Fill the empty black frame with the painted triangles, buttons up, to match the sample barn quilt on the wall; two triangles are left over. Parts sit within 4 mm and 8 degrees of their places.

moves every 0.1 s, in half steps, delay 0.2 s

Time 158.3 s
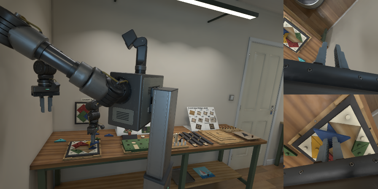C508 R413642518500600500494500400010e440550565 L383556429500600500435500424019e392472370

R499524489
R500520500
hold
hold
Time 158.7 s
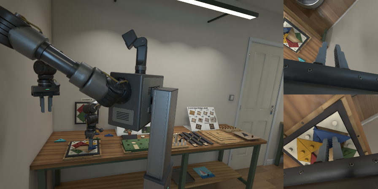C508 R412646513500600500499500400010e439553561 L383556429500600500435500424019e392473370

R500500500
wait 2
R502504501
R502508501
R500512500
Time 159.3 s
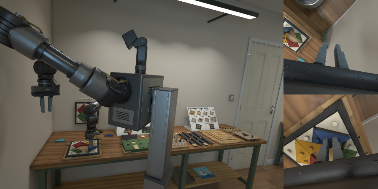C508 R412647513500600500499500400010e439553561 L383556429500600500435500424019e393473370

R500512500
R501512498
R503512499
R503510499
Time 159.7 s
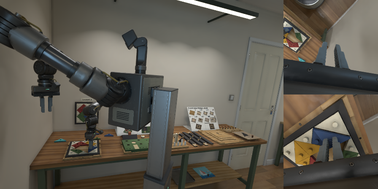C508 R413649513500600500499500400010e439555560 L383556429500600500435500424019e393473370

R503508499
R500506500
hold
hold
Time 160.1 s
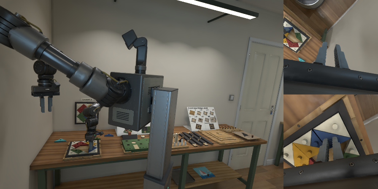C508 R413651513500600500499500400010e439556560 L383556429500600500435500424019e393473370

R500500500500498500510
R500500500500498500509
hold
hold
